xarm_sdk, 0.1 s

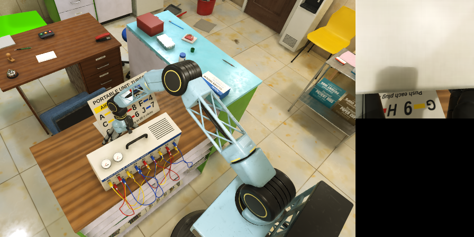R 783 86 108, -20 6 -98, 21 98 1, 103, tips 0 -66 176, 30 128 153, 0 60 178, -30 125 157. Base. Camera 147 449 1303, 36 -47 -80, -70 -71 9
arm.set_servo_cartesian([782.9, 85.7, 107.9, 179.3, -12.1, 167.7])
arm.set_gripper_position(574)
arm.move_thumb(0.0, -65.7, 176.0)
arm.move_index(30.3, 128.3, 152.9)
arm.move_middle(0.0, 60.4, 177.7)
arm.move_ring(-30.3, 124.7, 156.8)
base.move(0.0, 0.0, 0.0)

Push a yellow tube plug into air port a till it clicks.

arm.set_servo_cartesian([767.8, 82.9, 103.4, 180.4, -11.9, 171.8])
arm.set_gripper_position(600)
arm.move_thumb(0.0, -70.4, 175.4)
arm.move_index(30.3, 117.3, 161.0)
arm.move_middle(0.0, 60.7, 177.7)
arm.move_ring(-30.3, 124.8, 156.7)
